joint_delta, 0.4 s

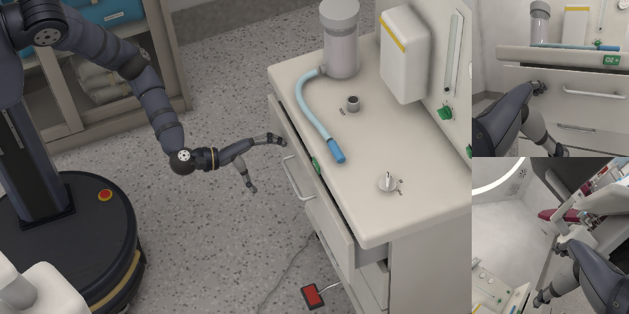R joints 16 4 -25 144 19 -66 86, 431 30 1065, 22 97 -8, 97 -21 9, 96, tips 15 -12 123, 21 106 124, 4 106 125, -13 107 122, -28 104 102. L joints -18 32 4 87 -51 -73 150, 356 641 656, 53 63 -57, 43 -78 -46, 96, tips 15 23 117, 21 -117 117, 4 -117 119, -13 -118 115, -28 -113 96. Torso joints 594. Camera 1616 329 2200, -65 12 -75, 32 94 -12

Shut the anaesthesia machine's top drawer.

R499500500500500501500500 L524555528397536587529500t501500501i501498500m500496499r500500500l500499499
